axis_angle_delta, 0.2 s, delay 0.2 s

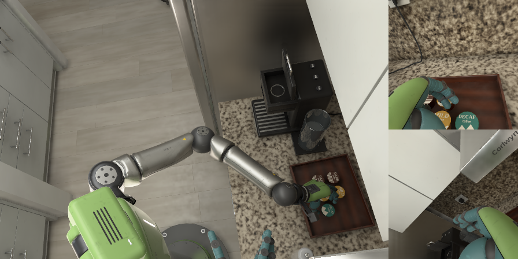R 345 -114 1480, 37 93 -6, 90 -38 -21, 96, tips 15 -12 123, 21 106 124, 4 106 125, -13 107 122, -28 104 102. L 666 -91 991, 16 -38 -91, -97 -21 -8, 54, tips 15 -13 124, 24 -81 125, 6 -82 125, -10 -40 66, -22 -39 60. Camera 327 -192 2213, 3 42 -91, 91 -39 -15

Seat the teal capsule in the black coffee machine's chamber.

right position: 0.0 0.0 0.0
left position: 0.9 -1.0 -2.9; gripper: 5.3; thumb: 0.0 0.0 0.0; index: 0.0 0.0 0.0; middle: 0.0 0.0 0.0; ring: 0.0 0.0 0.0; little: 0.0 0.0 0.0
